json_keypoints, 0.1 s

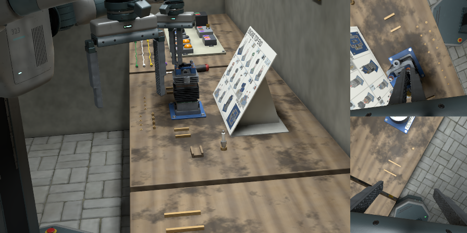R 732 -404 348, 0 1 -100, -64 -77 0, 128. L 482 333 204, 0 0 -100, -98 -21 0, 9. Base. Camera 1329 -1380 734, -42 83 -36, 90 43 -6
{"right": {"points": [731.9, -404.7, 468.2, 779.4, -347.5, 348.5, 684.2, -460.8, 348.0]}, "left": {"points": [482.2, 333.6, 323.5, 468.1, 330.4, 203.5, 496.5, 336.4, 203.6]}, "base": [0.0, 0.0, 0.000]}

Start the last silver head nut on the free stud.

{"right": {"points": [731.8, -404.7, 468.3, 779.3, -347.5, 348.6, 684.1, -460.8, 348.0]}, "left": {"points": [482.3, 334.3, 318.6, 472.6, 332.0, 198.6, 492.3, 336.2, 198.6]}, "base": [0.1, 0.0, 0.000]}
